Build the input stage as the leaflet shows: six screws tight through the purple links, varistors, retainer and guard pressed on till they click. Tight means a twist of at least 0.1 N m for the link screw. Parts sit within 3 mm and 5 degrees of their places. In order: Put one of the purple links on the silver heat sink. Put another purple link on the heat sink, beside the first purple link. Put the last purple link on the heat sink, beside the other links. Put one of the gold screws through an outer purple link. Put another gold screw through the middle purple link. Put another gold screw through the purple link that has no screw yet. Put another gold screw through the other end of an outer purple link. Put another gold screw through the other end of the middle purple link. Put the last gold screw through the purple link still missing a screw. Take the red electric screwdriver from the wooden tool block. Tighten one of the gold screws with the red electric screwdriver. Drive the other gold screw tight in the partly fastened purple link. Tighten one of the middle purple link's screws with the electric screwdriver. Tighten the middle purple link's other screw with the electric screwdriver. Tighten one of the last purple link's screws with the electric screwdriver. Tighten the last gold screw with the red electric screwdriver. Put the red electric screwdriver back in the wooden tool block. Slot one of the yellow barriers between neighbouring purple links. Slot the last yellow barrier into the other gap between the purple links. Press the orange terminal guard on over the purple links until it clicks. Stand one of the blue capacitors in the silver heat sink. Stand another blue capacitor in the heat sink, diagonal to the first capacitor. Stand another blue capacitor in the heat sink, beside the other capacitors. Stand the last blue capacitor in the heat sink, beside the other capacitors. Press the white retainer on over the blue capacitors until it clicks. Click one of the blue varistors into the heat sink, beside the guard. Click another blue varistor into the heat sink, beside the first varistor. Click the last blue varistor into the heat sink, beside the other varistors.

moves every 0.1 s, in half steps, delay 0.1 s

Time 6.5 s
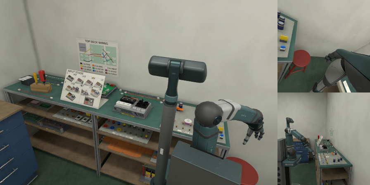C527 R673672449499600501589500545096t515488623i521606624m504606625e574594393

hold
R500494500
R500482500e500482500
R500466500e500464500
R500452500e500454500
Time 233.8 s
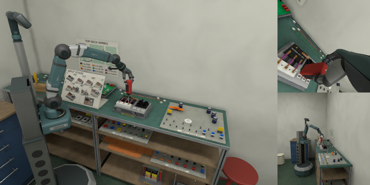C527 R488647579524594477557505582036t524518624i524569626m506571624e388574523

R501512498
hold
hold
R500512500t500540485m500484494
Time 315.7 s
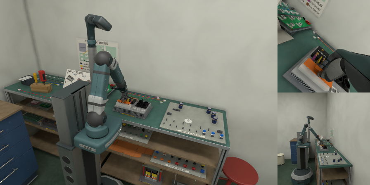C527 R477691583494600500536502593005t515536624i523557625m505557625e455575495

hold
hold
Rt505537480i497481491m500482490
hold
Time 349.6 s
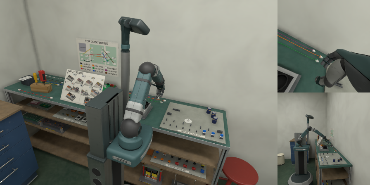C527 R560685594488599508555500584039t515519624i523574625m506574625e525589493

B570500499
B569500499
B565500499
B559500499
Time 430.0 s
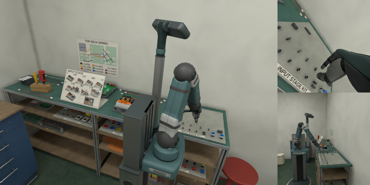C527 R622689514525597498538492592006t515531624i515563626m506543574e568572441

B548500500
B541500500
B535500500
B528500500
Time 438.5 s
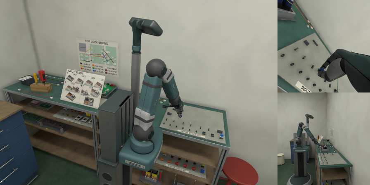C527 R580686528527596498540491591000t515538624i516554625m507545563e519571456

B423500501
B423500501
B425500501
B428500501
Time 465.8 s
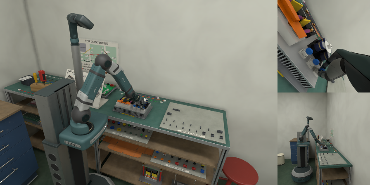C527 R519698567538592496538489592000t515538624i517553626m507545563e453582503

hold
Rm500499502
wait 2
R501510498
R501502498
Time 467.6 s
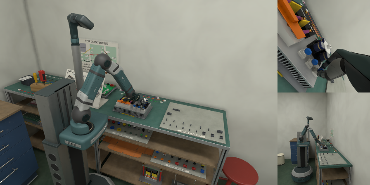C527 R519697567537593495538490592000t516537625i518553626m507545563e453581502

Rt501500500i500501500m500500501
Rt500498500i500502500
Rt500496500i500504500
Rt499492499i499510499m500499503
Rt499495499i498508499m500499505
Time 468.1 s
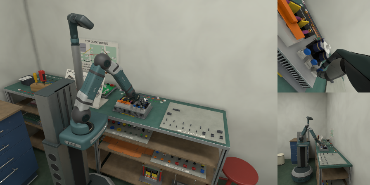C527 R519696567537593495538489592002t516534625i517556626m507545564e452581502

Rt499499500m500498505
Rt500501500i499501500m500499504
Rt500502500m500499504
hold
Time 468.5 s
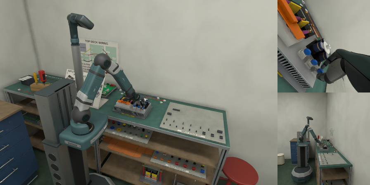C527 R519696567537593495538490592007t515531625i516563625m507543570e452581502

hold
R500476500m500500502
R498452499
R492432491m499501502
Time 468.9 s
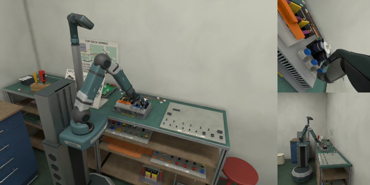C527 R519693567537593495538489592006t515531625i516563625m507543573e450579500

R484426482
R473422473
R466422466
R466430466
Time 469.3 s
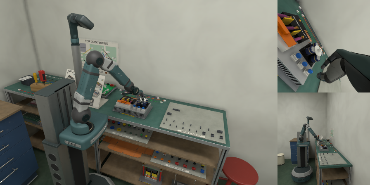C527 R515678563538593495538489592006t515531625i516563625m506543574e439573489

R472444470
R484470482
R495490493
hold
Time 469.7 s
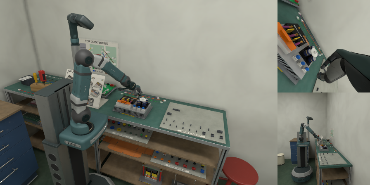C527 R510669558538593495538489592006t515531625i516563625m506543574e432571482

R502500501
hold
hold
hold
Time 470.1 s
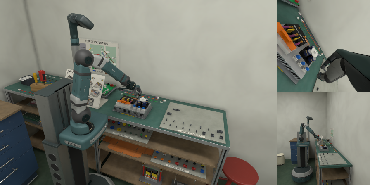C527 R510669558537593495538490592006t515531625i516563625m506543574e432571482

hold
hold
hold
hold
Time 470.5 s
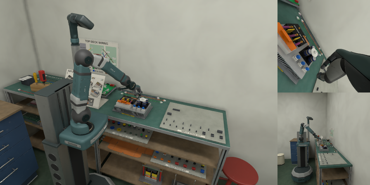C527 R510669558537593495538490592006t515531625i516563625m506543574e432571482

hold
hold
hold
hold
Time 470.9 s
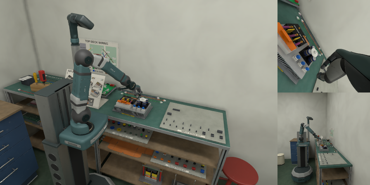C527 R510669558537593495538490592006t515531625i516563625m506543574e432571482

done
